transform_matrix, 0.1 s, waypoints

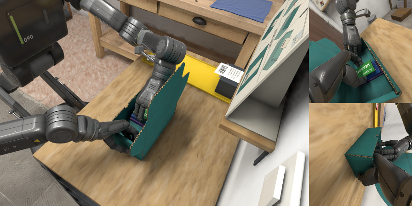R 603 -148 28, 68 -4 -73, -1 100 -7, 4, tips 12 40 122, 20 59 125, 4 59 124, -12 58 122, -28 60 109. L 586 -20 57, 5 -3 -100, 1 100 -3, 36, tips 14 -19 124, 24 -71 125, 6 -71 125, -10 -43 56, -22 -42 51. Base. Camera 788 -374 611, -28 57 -77, 86 51 7
right matrix: -0.735 -0.012 0.678 0.603 -0.054 0.998 -0.041 -0.148 -0.676 -0.067 -0.734 0.028; gripper: 0.004; thumb: 0.012 0.040 0.122; index: 0.020 0.059 0.125; middle: 0.004 0.059 0.124; ring: -0.012 0.058 0.122; little: -0.028 0.060 0.109
left matrix: -0.999 0.013 0.049 0.586 0.012 0.999 -0.032 -0.020 -0.049 -0.032 -0.998 0.057; gripper: 0.036; thumb: 0.014 -0.019 0.124; index: 0.024 -0.071 0.125; middle: 0.006 -0.071 0.125; ring: -0.010 -0.043 0.056; little: -0.022 -0.042 0.051
base: 0.000 0.000 0.000

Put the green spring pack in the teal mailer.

right matrix: -0.744 -0.017 0.668 0.603 -0.060 0.997 -0.042 -0.147 -0.666 -0.071 -0.743 0.028; gripper: 0.001; thumb: 0.014 0.059 0.113; index: 0.020 0.048 0.121; middle: 0.004 0.054 0.122; ring: -0.012 0.055 0.120; little: -0.028 0.061 0.109
left matrix: -0.999 0.011 0.052 0.588 0.009 0.999 -0.033 -0.019 -0.052 -0.033 -0.998 0.047; gripper: 0.023; thumb: 0.015 -0.037 0.120; index: 0.023 -0.062 0.123; middle: 0.006 -0.063 0.123; little: -0.022 -0.042 0.050
base: 0.000 0.000 0.001
